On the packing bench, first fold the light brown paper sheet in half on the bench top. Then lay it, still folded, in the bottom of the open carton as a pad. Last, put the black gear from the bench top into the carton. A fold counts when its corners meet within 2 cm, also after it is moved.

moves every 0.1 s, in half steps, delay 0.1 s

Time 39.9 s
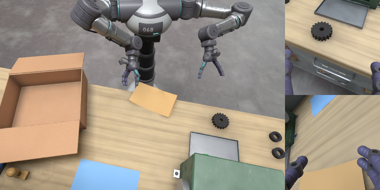C560 R490658359493550414427556538055t500466596i508533597m492533597e453598392 L577648365512561421401502487083t500549596i508450597m492450597e614625435

R531508511498524476500 L579476517495496501500
R531508511498526476500 L557480513
R531510511497526477500 L539486509497498501500
R532510512497526477500 L520494505
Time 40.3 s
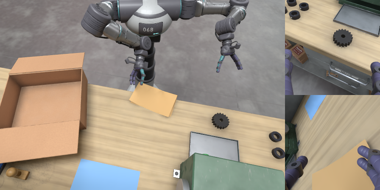C560 R497660362485551415448569551055t500466596i508533597m492533597e463604387 L594642369513558420401500484083t500549596i508450597m492450597e616628451

R532508512498526476500
R532508512500526477500
R532510512500524477500
R532510512497524477500e540510503
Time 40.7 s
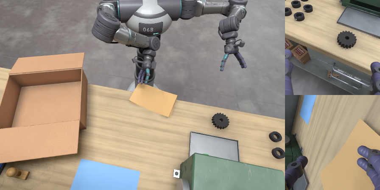C560 R503662364478553418469576557055t500466596i508533597m492533597e468608386 L596642369514558419401500483083t500549596i508450597m492450597e615628452

R532510512497526477500e546500509
R534510513498526476500e547498512
R534510513498526476500e542498511
R534510513499526478500
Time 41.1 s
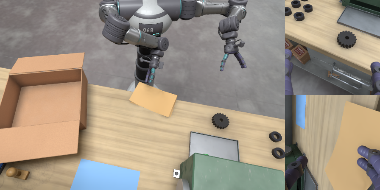C560 R511664367472556422497580560055t500466596i508533597m492533597e480609388 L596642369514558419401500483083t500549596i508450597m492450597e616629452

R537514513499524478500
R537528513499524478500
R532540512498522480500
R519554507498512487500e524552498
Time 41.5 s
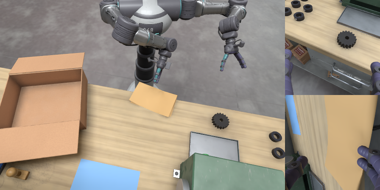C560 R518668370468560427518580558055t500466596i508533597m492533597e486613389 L596642369514558419401500483083t500549596i508450597m492450597e616629452

R507560504499504495500
R502552501
R500538500
R500520500
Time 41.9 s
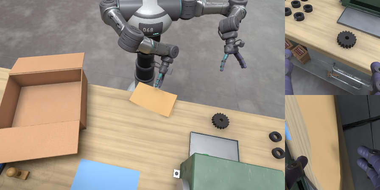C560 R521680371467561428526579556055t500466596i508533597m492533597e490623389 L596642369514558419401500483083t500549596i508450597m492450597e616629452

hold
hold
hold
R493500491
